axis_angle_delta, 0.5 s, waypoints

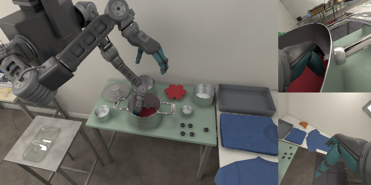R 602 -42 747, 0 0 -100, 100 0 0, 96, tips 15 -12 123, 21 106 124, 4 106 125, -13 107 122. L 318 161 42, -20 -7 -98, -26 97 -2, 44, tips 15 -7 125, 15 -87 126, 6 -44 74, -10 -41 66. Base. Camera 873 -535 1171, -40 58 -71, 87 48 -11

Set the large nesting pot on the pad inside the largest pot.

right position: 0.0 0.0 -0.1; rotation: 0.42 0.84 -0.33 0.1
left position: -0.3 1.1 16.1; rotation: 0.32 -0.95 0.02 6.9; gripper: 4.3; thumb: 0.0 0.0 0.0; index: 0.0 0.0 0.0; middle: 0.0 0.0 0.0; ring: 0.0 0.0 0.0
base: 0.0 0.0 0.0
